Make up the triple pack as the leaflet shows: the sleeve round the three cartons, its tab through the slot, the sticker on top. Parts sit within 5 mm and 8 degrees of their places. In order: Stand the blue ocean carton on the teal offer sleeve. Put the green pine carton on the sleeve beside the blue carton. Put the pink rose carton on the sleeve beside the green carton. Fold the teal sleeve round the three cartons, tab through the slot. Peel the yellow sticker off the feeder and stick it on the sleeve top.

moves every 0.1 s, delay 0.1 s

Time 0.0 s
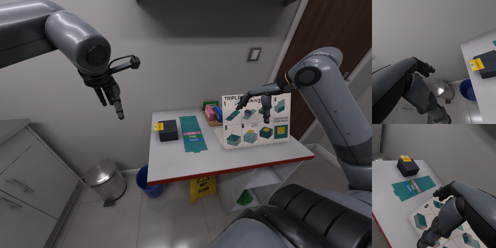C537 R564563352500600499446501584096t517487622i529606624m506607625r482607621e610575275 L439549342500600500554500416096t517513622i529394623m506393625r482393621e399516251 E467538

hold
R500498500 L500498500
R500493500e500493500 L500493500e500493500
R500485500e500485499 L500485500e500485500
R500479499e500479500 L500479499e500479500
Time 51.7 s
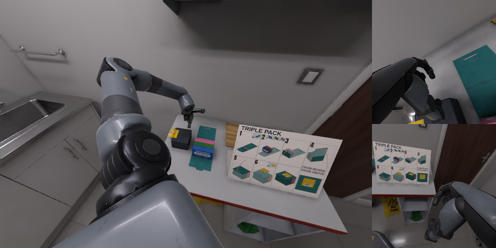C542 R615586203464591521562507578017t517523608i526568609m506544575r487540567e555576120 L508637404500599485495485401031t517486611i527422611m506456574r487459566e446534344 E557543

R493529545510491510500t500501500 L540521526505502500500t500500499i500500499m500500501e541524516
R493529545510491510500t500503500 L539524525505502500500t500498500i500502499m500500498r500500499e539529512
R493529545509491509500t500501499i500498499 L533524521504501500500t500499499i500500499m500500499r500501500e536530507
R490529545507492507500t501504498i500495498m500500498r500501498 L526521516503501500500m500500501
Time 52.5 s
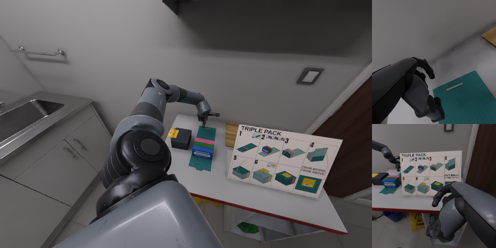C542 R603609242443578525542502591012t518527607i526566609m506544575r487540567e571584133 L531651419499600492491492401028t517484608i527423609m506456575r487460567e472553352 E557543

R470522542496500489500 L499500500501500500500
R470523543496500489500e509518524
R471522543496500489500e507524531
R470522543495500489500
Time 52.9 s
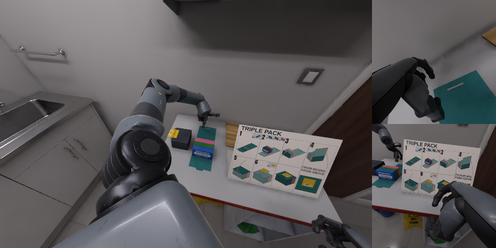C542 R591620260455587519541502591012t518527607i526566609m506544575r487540567e576589141 L531652419499600493491493401028t517484608i527423609m506456575r487460567e472553352 E557543

R469522542495500489500
R469522542496500489500
R470522543496500489500
R470523543496500489500
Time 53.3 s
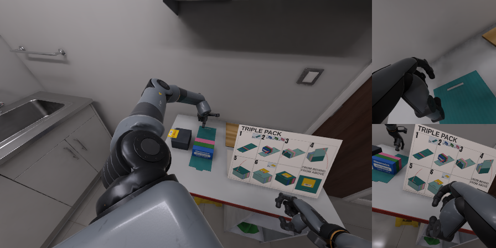C542 R579629279469594512541502591012t518527607i526566609m506544575r487540567e579600159 L531652419499600493491493401028t517484608i527423609m506456575r487460567e472553352 E557543

R469523542496500489500
R469523542496500489500
R468522541496499490500
R467520539497498491500
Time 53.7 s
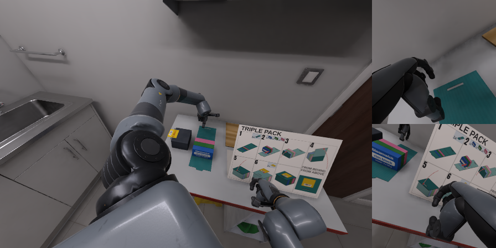C542 R566639297485599505541502591012t518527607i526566609m506544575r487540567e576609180 L531652419499600493491493401028t517484608i527423609m506456575r487460567e472553352 E557543

R463517536499496493500
R459513532501493495500
R457511529503491496500
R455510528504490496500e487500529
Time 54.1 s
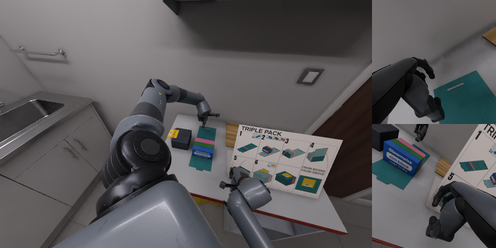C542 R550646312494600503534499594012t518527607i526566609m506544575r487540567e570611199 L531652419499600493491493401028t517484608i527423609m506456575r487460567e472553352 E557543

R455510527503490497500
R455509527503490497500
R455509527503490498500
R457508527503490498500e489489531
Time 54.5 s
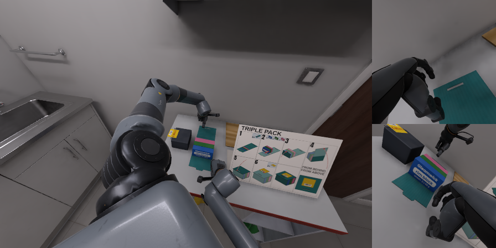C542 R530650324499600507519493598012t518527607i526566609m506544575r487540567e563611212 L531651419499600493491493401028t517484608i527423609m506456575r487460567e472553352 E557543

R465506522503492498500e499483530
R476504515502494499500e503484523
R487503508501497500500e503490513
R496501503501499500500e502496505
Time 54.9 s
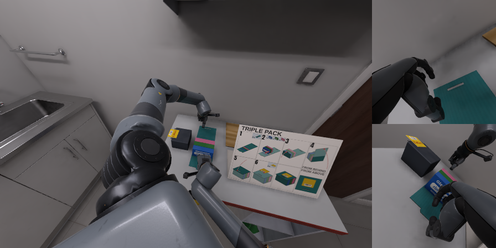C542 R517653333501600510508490599012t518527607i526566609m506544575r487540567e560605224 L531652419499600493491493401028t517484608i527423609m506456575r487460567e472553352 E557543

hold
hold
R500500499 L500501500
R500505500e502498501 L500506500
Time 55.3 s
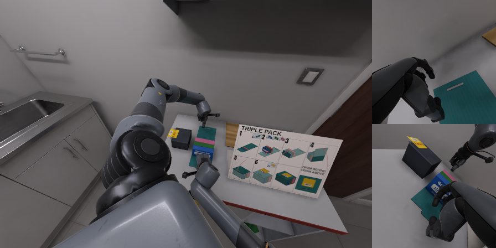C542 R516653333501599510507490599012t518527607i526566609m506544575r487540567e561604226 L531651420499600493491493401028t517484608i527423609m506456575r487460567e472553352 E557543

R499510502500499500500e503496504 L499513501
R499515503500498500500e504493506 L499519501
R499517503e504492508 L499522501
R500515502e503493507 L499518501
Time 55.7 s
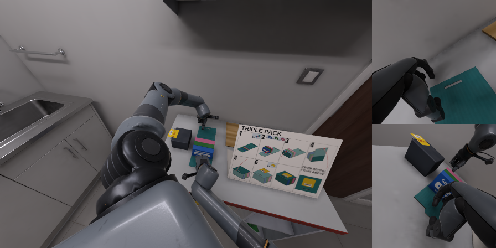C542 R515658334501599510506490599012t518527607i526566609m506544575r487540567e561602227 L531658420499600493492493401028t517484608i527423609m506456575r487460567e474556352 E557543

R500511501e501495505 L500513500
R500507501e501495504 L500508499
R500505500e502496503 L500505498
hold
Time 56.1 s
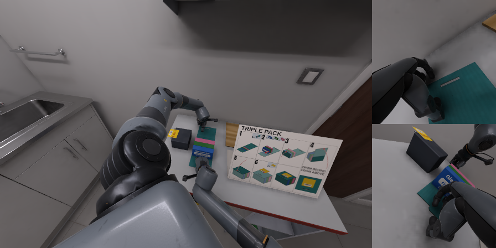C542 R515663335501599510505489599012t517527607i526566609m506544575r487540567e562599231 L531662420500600494492494401028t517484608i527423608m506456575r487460567e476561351 E557543

hold
Rt500499501
Li500499502
hold
R500502501e502497501
R500503501e503495503
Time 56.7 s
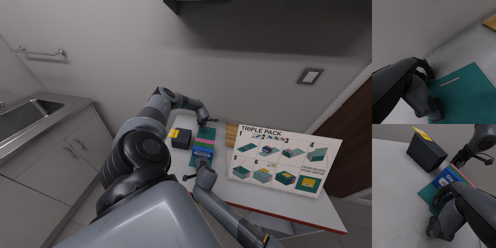C542 R516663335501599510505490599012t517527607i526566609m506544575r487540567e563599231 L531662420500600494492494401028t517484608i527423608m506456575r487460567e476560351 E557543

R500504501t500498502e503495503
Re502496503
hold
R501505501500500500500
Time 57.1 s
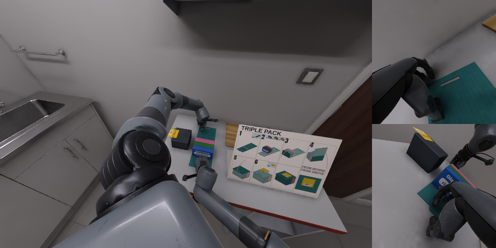C542 R515663335501599510505490599012t517527607i526566609m506544575r487540567e564597233 L531662421500600494492494401028t517484608i527423609m506456575r487460567e476560352 E557543

hold
Li500499502
hold
R501504502 L499504498
R502504504t501498502 L499504496
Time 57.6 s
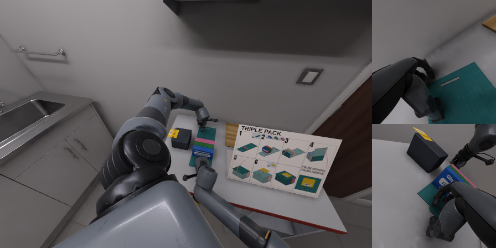C542 R515663335500599510505490599012t517527607i526566609m506544575r487540567e564596233 L531662421500600494492494401028t517484608i527423609m506456575r487460567e476560352 E557543

R503503507t501498502 L498504493
R503502509 L498504492i500500501
R502502507 L498503494
R502501505 L498502496
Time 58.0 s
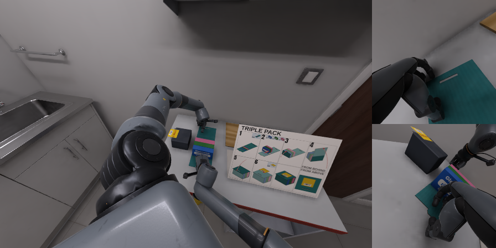C542 R516662337500599510505490599014t518525608i526566609m506544575r487540567e563596234 L531662418500600494492494401029t517484608i527422610m506456575r487460567e475559352 E557543

R502498503 L499497497
R502495502t499501501 L499492497i500502500
R501491502t499502500e505494503 L499487498i500504499
R501487502501500500500t499503499e508489505 L499484496
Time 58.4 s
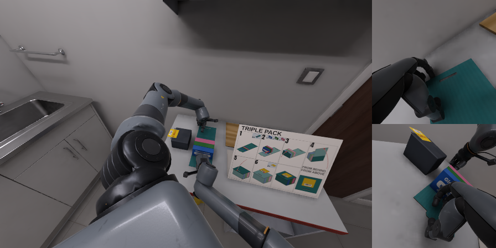C542 R516661338500600510505490599016t518523610i526566609m506544575r487540567e563595234 L530660417499600493492493401030t517484608i527420611m506456575r487460567e473557351 E557543

R502484504502500500500t499504498e509486507 L499480494i500505498
R502483506503500500500t499505497e508488506 L499478492i500506498
R503482508505500499500t499506497 L498478489i500507498
R504481510508500499500t500507496 L497478485i499508497
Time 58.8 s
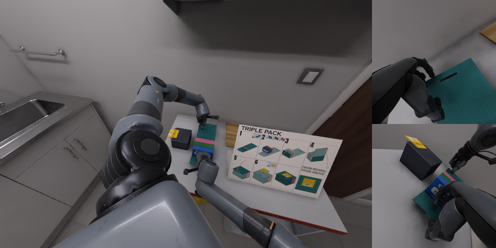C542 R516655339500599513505487599017t517522610i526566609m506544575r487540567e567591237 L529651415499600494492494401030t517484608i527419610m506456575r487460567e469551352 E557543

R505482513510500499500t500508496 L496480482i499509497
R505484515511500499500t500508497e503497500 L496481481i499509498
R505487515511500500500t501507498e504493503 L496485481
R504490512510500500500e503497501 L497488483i499507499
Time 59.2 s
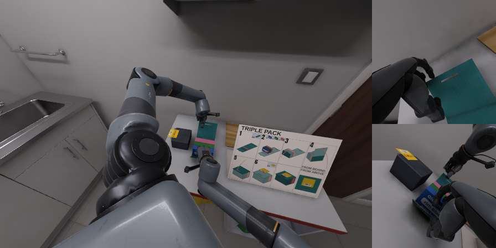C542 R518647345502596527505473596011t516528605i526566609m506544575r487540567e569590236 L528641409500600494492494400028t517484608i527423608m506456575r487460567e462543351 E557543

R501492501507500500500t501503501 L500491494
R497494487504500500500t500498502 L503493508499500500500i500503500
R495499472504499499500t500496502e510515478 L506502523i500496502
R494505462505497498500e513519470 L508515530i501495502
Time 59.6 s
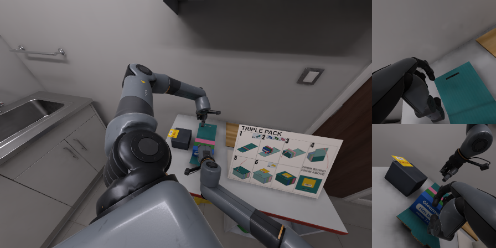C542 R518643343502593536505464593009t517530607i526566609m506544575r487540567e571590234 L528637408499600493492493401025t517484608i526429607m506456575r487460567e460540350 E557543

R501510460507493497500t500497501e520513467 L508525529i501495501
R509512463508488495500 L507527523
R513513464508485494500 L504519513
R514513465507484494500 L501508504
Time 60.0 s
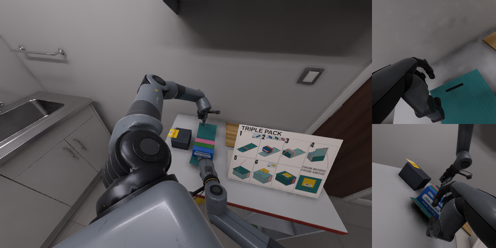C542 R519647327502589546491454588012t517527608i526566609m506544575r487540567e579595220 L531647419499600492492492401028t517484608i527423609m506456575r487460567e469549351 E557543

R511511470506486495500e516501468 L499501500
R508509478505489497500e510501475
R505505489502494498500e504501486
R503503497e501501495
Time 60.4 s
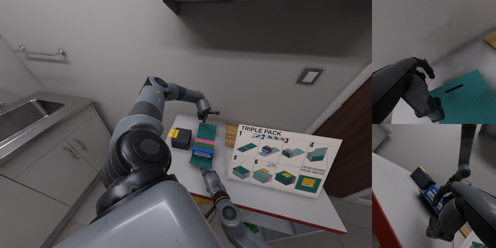C542 R523651316498584554472448581012t517526608i526566609m506544575r487540567e586596207 L531648420499600493492493401028t517484608i527423609m506456575r487460567e471551352 E557543

hold
hold
Ri500501500
Rt513507502i501509503m500500505r500500501
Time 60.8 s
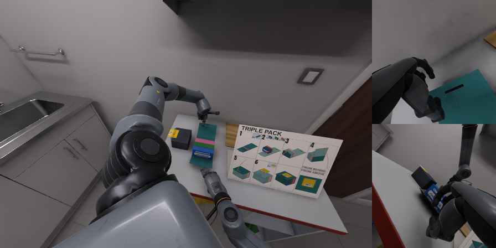C542 R523651316498585553472449581013t517526608i526566609m506544575r487540567e586597205 L531648420499600493492493401028t517484608i527423609m506456575r487460567e471551352 E557543

Rt536524500i503536508m500509529r500500515
Rt546542489i506559499m500551549r499526546
Rt535554474i506558487m500594529r494577545
Rt505555466i504535483m500592497r492596514
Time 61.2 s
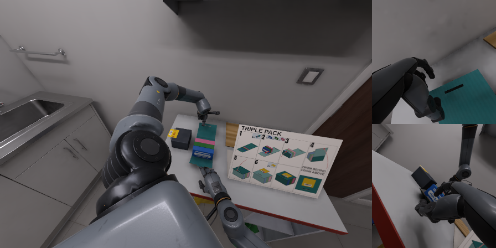C542 R523651316498585553472449581028t568566599i531625611m506595627r485568616e586597205 L531648420499600493492493401028t517484608i527423609m506456575r487460567e471551352 E557543

Rt492536476r493571486
Rt488517489i501507494
Rt493503500i500500501m500499500r499508493
Rt495494509i499489510m500452519r502479513
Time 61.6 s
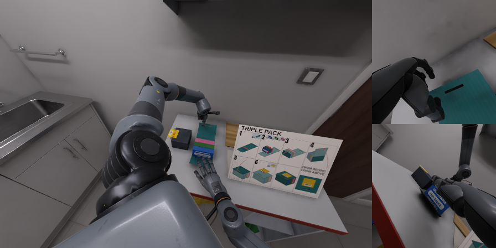C542 R523651316498585553472449581027t561601575i533640599m506648607r479638603e586597205 L531648420499600493492493401028t517484608i527423609m506456575r487460567e471551352 E557543

Rt490486515i498482515m500405499r507425512
Rt482481516i498479514m500407458r508403474
Rt481484510i498485509m500446444r505431445
Rt486489505i499491505r501475448
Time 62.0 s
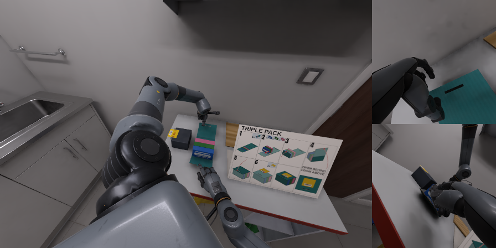C542 R523651316498585553472449581000t546585592i531619616m506544591r487546597e586597205 L531648420499600493492493401028t517484608i527423609m506456575r487460567e471551352 E557543

Ri499493504
Rm500500493
R500501500r500500498
R500504500i500499500 L500501500
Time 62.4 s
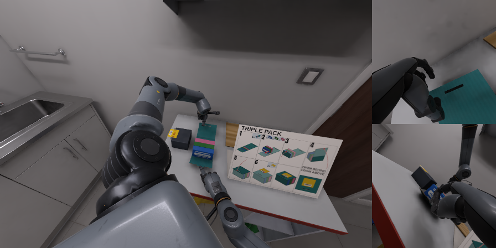C542 R523651316498585553472449581000t536578595i530611621m506540567r487537560e586597205 L531648420499600493492493401028t517484608i527423609m506456575r487460567e471551352 E557543

R501508501 L500504499
R501514502 L499512498
R501518502500499500500e490511497 L498519496500499500500
R502520502e489511497 L497520493
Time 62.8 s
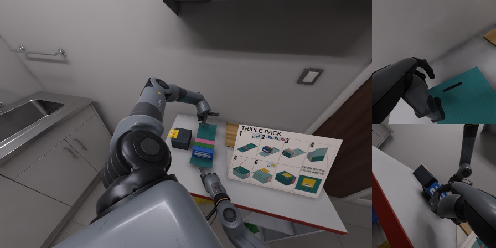C542 R524656316498585553472449581000t536577595i530610621m506540565r487537560e584599204 L531652419499600493492493401028t517484608i527423609m506456575r487460567e471552352 E557543

R503520502e488511497 L496515490
R503517505e488510499 L496506485
R503513508e489508503 L496495483
R504507512e492504507 L496483483
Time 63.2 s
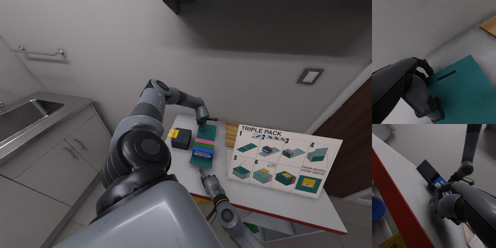C542 R525664318498585553471448581000t536577595i530610621m506540565r487537560e579604203 L529657414500600493492493401028t517484608i527423609m506456575r487460567e471554352 E557543

R504502515e493501510 L495474481
R504496516e497498511 L495467480i500501500
R503491514e501495511 L494464476
R503487512e505492510 L493464471499499500500
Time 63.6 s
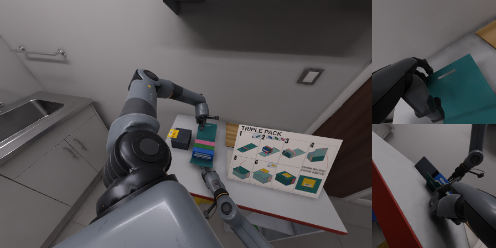C542 R526664325498585553471449581000t536577595i530610621m506540565r487537560e576605207 L527645406500600494493494400029t517484608i527422609m506456575r487460567e463544351 E557543

R503485510e507490510 L492465467
R502485510e507490510 L491469463
R502486510e506490510 L490472459i500502500
R502488511e503492510 L489479455i500502499
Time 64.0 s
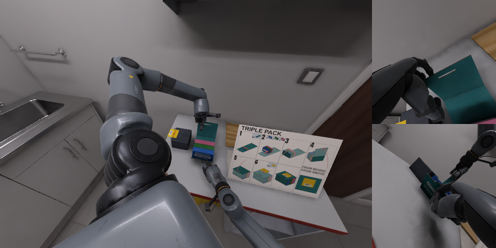C542 R528658329498585553471449581000t536577595i529608621m506540565r487537559e578601212 L523631391500600494494494400028t517484608i527422609m506456575r487460567e452534346 E557543

R503490512i500502499e501494509 L488486452i500502499
R504493513i500503499e499496509 L488495451499499501500
R504495513e497498508 L488502452
R503498511500500501500i500504499e495500506 L489510456
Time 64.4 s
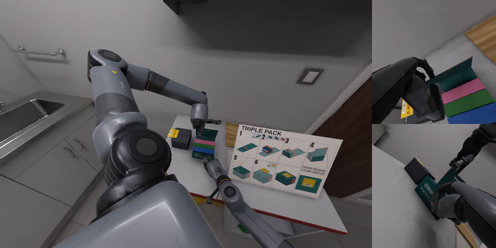C542 R529655335498585553471449581000t536577595i529609621m506540565r487537559e579598216 L518626371500600494494494400028t517484608i527424608m506456575r487460567e443528341 E557543

R503502509e493502504 L490515460
R501505506e491506501 L492519467
R500507503e490509498 L494520474
R501509501i500501499e491510496 L495519482i500499501
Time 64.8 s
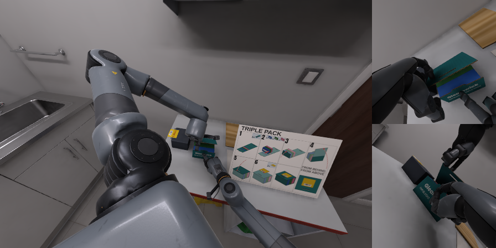C542 R530656338497585553471448581000t536577595i530612620m506540565r487537559e576599218 L514632355500600493494493400027t517484608i527424608m506456575r487460567e442528341 E557543

R501509500e492509497 L497517490
Re495505498 L498513494
R500503501i500499501 L499508497
hold
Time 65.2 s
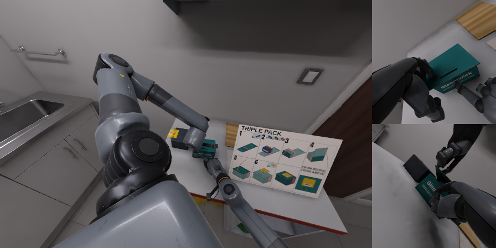C542 R530658338498584554471448580000t536577595i530612620m506540565r487537559e573603216 L512639351499600493494493400028t517484608i527423609m506456575r487460567e445531343 E557543

hold
hold
L501501500
L501502501
R501502501 L500504501
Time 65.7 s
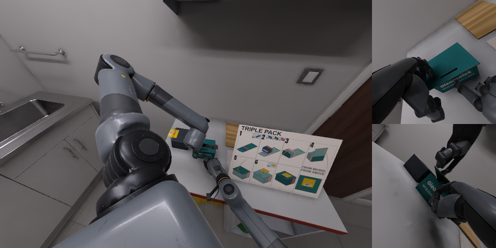C542 R530658338498584554471448580000t536577595i530611621m506540565r487537559e572603216 L512639351499600493494493400028t517484608i527423609m506456575r487460567e445531343 E557543

R501502502 L500504501i500499500
R500502503 L500504500
R500502503 L500505500
Ri500500499e498500502 L500505500
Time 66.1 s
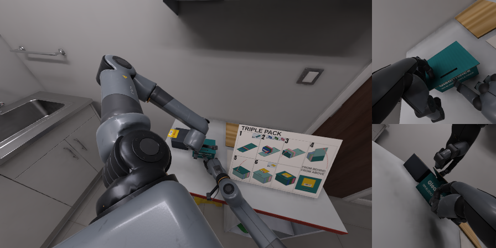C542 R530659339498584554471448580000t536577595i530611621m506540565r487537559e571604216 L512641351499600493494493400028t517484608i527423609m506456575r487460567e446532344 E557543

R501502502 L500505500
R501502503i500499500 L500507499
Ri500499500 L500509499
Ri500498500 L499512499
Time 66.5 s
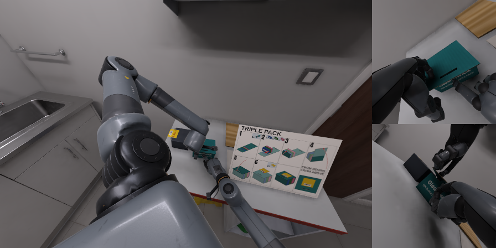C542 R530659339498584554471448580000t536577595i530610620m506540565r487537559e570605217 L513642352500600494495494400028t517484608i527424607m506456575r487460567e447533345 E557543

Ri500499500 L499515498
Ri500498501 L499517498i500498504
L499517498
Ri500501500 L499513499i500495507
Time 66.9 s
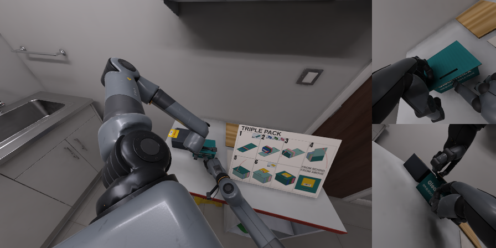C542 R530659340498584554471448580000t536577595i529608621m506540565r487537559e570605217 L513644353501600496495497400026t517484608i526428603m506456575r487460567e448535346 E557543

Ri500501500 L499507500i501493509
L500499501
Ri500502500 L500492502i501491508
Ri500502500 L500489502i501490507
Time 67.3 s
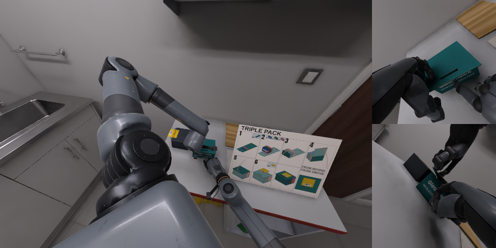C542 R530659340498584554471448580000t536577595i529608621m506540565r487537559e570605217 L513642352500600495494495400027t517484608i526426608m506456575r487460567e447533345 E557543

Ri500503499 L500488501i501492505
L500492500i500495503
Li500498501
L500499500i500500499
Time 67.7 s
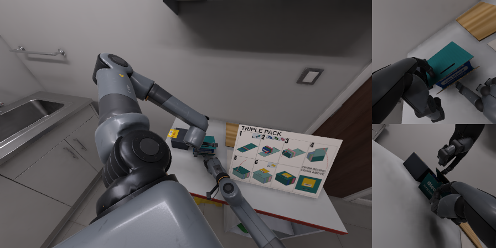C542 R530659339498585553471448581000t536577595i530611620m506540565r487537559e570605217 L513638352500600493494493400032t517484608i527415615m506456575r487460567e445531343 E557543

Li500502499
Li500503498
Li500504498
Li500504498
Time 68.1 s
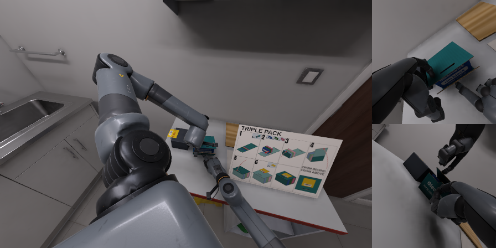C542 R530659339498585553471448581000t536577595i530611620m506540565r487537559e570605216 L513638352499600493494493400030t517484608i527418612m506456575r487460567e444531343 E557543

R501499501i500500499 Li500504498
R502499504i500499500 Li500504497
R503498506 L500501500i500504497
R502499507 Li500503497
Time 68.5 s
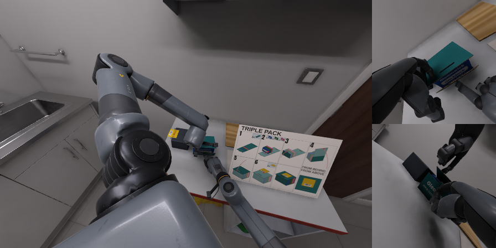C542 R531659341498585553471448581000t536577595i529610620m506540565r487537559e569605217 L513638352499600493494493400028t517484608i527423609m506456575r487460567e444531343 E557543

R501499508 L500502501
R501501508 L500503501
R501501506 L500503501
R500501504i500501500 Li500499501
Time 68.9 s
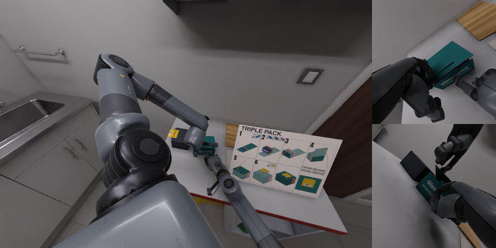C542 R531659344498585553471448581000t536577595i529609621m506540565r487537560e565606218 L513639353499600493494493400027t517484608i527425607m506456575r487460567e445531343 E557543

hold
R500501501 Li500498502
Ri500501500
hold
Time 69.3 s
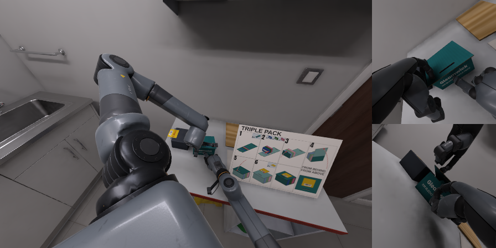C542 R531659345498584554471448580000t536577595i529610621m506540565r487537559e563607218 L513639353499600493494493400028t517484608i527424609m506456575r487460567e445531343 E557543

Ri500501500
hold
Ri500502499
L501501500
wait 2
L500501501i500499501
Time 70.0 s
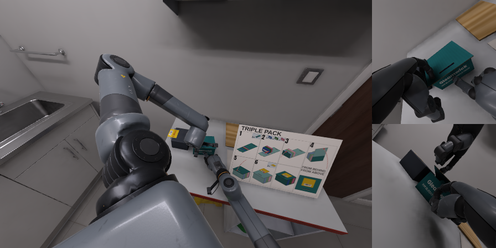C542 R531659345498584553471448581000t536577595i530610621m506540565r487537559e563608218 L513639353499600493494493400028t517484608i527423609m506456575r487460567e445532343 E557543

hold
L500502501i500499500
L500503501
L500503501
